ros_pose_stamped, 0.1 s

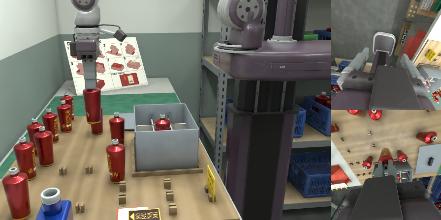R 65 -602 1067, 0 -1 -100, -100 0 0, 15. L 350 12 1072, 0 0 -100, 0 -100 0, 94. Base. Camera 912 -492 1277, -94 11 -33, 11 99 0
right_pose: {position: {x: 0.0648, y: -0.6024, z: 1.0671}, orientation: {x: 0.705, y: -0.709, z: 0.005, w: 0.005}}
right_gripper: {position: 0.0147}
left_pose: {position: {x: 0.3502, y: 0.0124, z: 1.0718}, orientation: {x: -1.000, y: 0.000, z: 0.000, w: 0.002}}
left_gripper: {position: 0.0940}
base: {forward: 0.0000, left: 0.0000, turn_left: 0.000}

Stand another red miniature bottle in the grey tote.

right_pose: {position: {x: 0.0698, y: -0.5546, z: 1.0842}, orientation: {x: 0.705, y: -0.709, z: 0.001, w: 0.001}}
right_gripper: {position: 0.0004}
left_pose: {position: {x: 0.3503, y: 0.0126, z: 1.0718}, orientation: {x: -1.000, y: 0.000, z: -0.001, w: 0.001}}
